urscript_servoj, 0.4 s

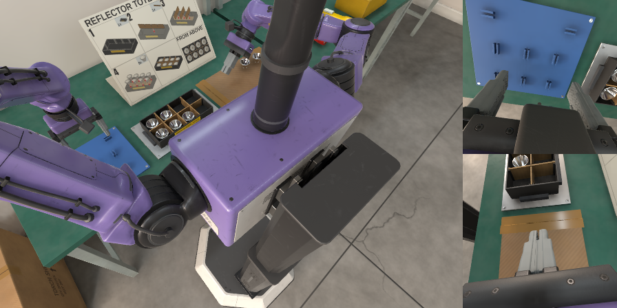R joints 62 73 111 101 -29 -87 126, 462 -243 75, -10 70 -71, 99 14 0, 2. L joints 161 27 7 119 -23 -58 43, 437 280 124, 0 0 -100, 5 -100 0, 94. Torso joints 737. Base. Camera -120 245 726, 38 -35 -86, -64 -76 3
servoj([1.0825, 1.2704, 1.9340, 1.7662, -0.5125, -1.5270, 2.2056]) # right
rq_move(249) # right
servoj([2.8064, 0.4712, 0.1194, 2.0796, -0.3934, -1.0041, 0.7477]) # left
rq_move(1) # left
set_torso([0.737])
set_base([0.000, 0.000, 0.0000])

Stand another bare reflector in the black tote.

servoj([1.1031, 1.2534, 1.9522, 1.4093, -0.3374, -1.8341, 2.0835]) # right
rq_move(239) # right
servoj([2.8052, 0.4708, 0.1195, 2.0790, -0.3940, -1.0034, 0.7477]) # left
rq_move(0) # left
set_base([0.000, 0.000, 0.0001])
